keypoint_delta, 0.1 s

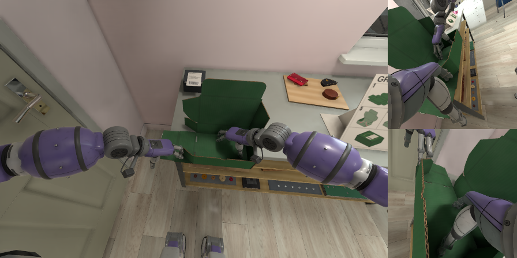R 154 568 298, -2 100 3, -72 -3 69, 96, tips 16 -13 123, 24 105 124, 6 109 125, -10 41 66. L -105 546 228, 1 100 0, -92 1 -40, 96, tips 15 12 123, 23 -105 125, 7 -106 125, -10 -40 66. Base. Head 5 55. Camera 1383, 0 82 57, 100 0 0

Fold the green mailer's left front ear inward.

R500510499500497498508504490t499504501i500500500m501492502r500500500 L513498524490497509498503487t500500500i500500500m499499500r500500500 B500500500 E499500
